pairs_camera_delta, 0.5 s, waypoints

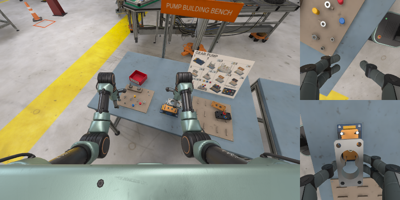R 175 20 777, 0 55 83, 31 -79 53, 45, tips 0 -31 145, 12 31 146, -12 31 146. L -225 22 772, -1 55 83, 20 82 -54, 40, tips 0 29 146, 12 -28 147, -12 -28 147. Base. Head 0 56. Camera 777, 0 -55 -83

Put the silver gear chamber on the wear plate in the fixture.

R: position x=-19 y=-2 z=+13 rotation rx=+0.0 ry=-0.2 rz=-0.2 grip=-15 thumb thumb_x=+0 thumb_y=+33 thumb_z=-13 index index_x=+0 index_y=-26 index_z=-8 middle middle_x=+0 middle_y=-26 middle_z=-8 | L: position x=+0 y=+0 z=+0 rotation rx=-0.3 ry=+0.4 rz=-0.2 grip=-1 thumb thumb_x=+0 thumb_y=+0 thumb_z=+0 index index_x=+0 index_y=+0 index_z=+0 middle middle_x=+0 middle_y=+0 middle_z=+0 | base forward=+0 left=+0 turn_left=+0.0 | head pan=+0.2 tilt=+0.0
